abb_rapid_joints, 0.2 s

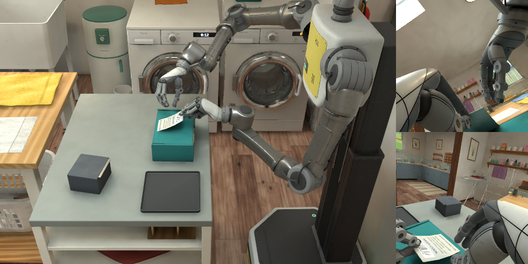R joints 51 58 -70 114 32 -27 73, 638 -86 144, 3 50 -87, 89 38 25, 19, tips 16 33 134, 25 68 136, 6 68 136, -11 68 131. L joints 10 8 -49 98 -81 -51 92, 586 -18 135, 87 -9 -49, -50 -7 -87, 0, tips 17 -43 133, 19 -55 135, 7 -48 69, -11 -46 60. Torso joints 826. Base. Camera 565 1401 1084, -2 -81 -59, -100 2 0
T_ROB_R: MoveAbsJ [50.8,57.9,-70.5,114.0,31.9,-27.1,73.4], vmax, fine, tool0;
T_ROB_R: g_MoveTo 18.5;
T_ROB_R: Set_thumb [15.7,33.1,134.2];
T_ROB_R: Set_index [24.5,67.6,135.7];
T_ROB_R: Set_middle [6.2,68.1,135.7];
T_ROB_R: Set_ring [-11.2,68.1,131.4];
T_ROB_L: MoveAbsJ [9.9,8.0,-49.4,98.3,-80.7,-51.2,91.9], vmax, fine, tool0;
T_ROB_L: g_MoveTo 0.0;
T_ROB_L: Set_thumb [17.4,-42.8,133.0];
T_ROB_L: Set_index [18.5,-54.7,134.9];
T_ROB_L: Set_middle [6.9,-47.9,68.7];
T_ROB_L: Set_ring [-10.6,-45.6,60.2];
Set_torso [826.0];
Set_base [0.0,0.0,0.0];

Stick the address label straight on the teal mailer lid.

T_ROB_R: MoveAbsJ [50.5,55.4,-70.2,112.8,30.5,-28.4,73.9], vmax, fine, tool0;
T_ROB_R: g_MoveTo 18.4;
T_ROB_R: Set_thumb [15.8,33.2,133.9];
T_ROB_R: Set_index [24.5,67.4,135.4];
T_ROB_R: Set_middle [6.2,68.3,135.3];
T_ROB_L: MoveAbsJ [9.6,8.6,-51.1,99.0,-76.2,-53.3,89.3], vmax, fine, tool0;
T_ROB_L: Set_thumb [17.9,-50.3,131.0];
T_ROB_L: Set_index [20.0,-46.0,131.3];
T_ROB_L: Set_middle [6.9,-47.4,69.0];
T_ROB_L: Set_ring [-10.5,-45.2,60.6];
Set_base [-0.1,0.0,0.0];
